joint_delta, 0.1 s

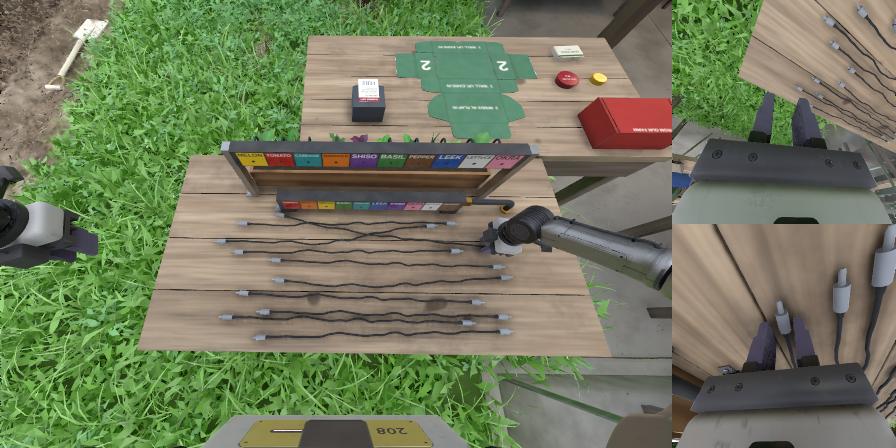R joints 76 67 -119 93 80 -49 129, 425 -470 23, 0 0 -100, -99 14 0, 25. L joints 106 94 -99 128 94 -96 55, 330 450 333, 0 0 -100, 34 -94 0, 25. Torso joints 416. Base. Head 0 69. Camera 216 0 739, 36 0 -93, 0 -100 0

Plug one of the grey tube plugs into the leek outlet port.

R486491501487498513500500 L500500500500500500500500 B500500500 E500500
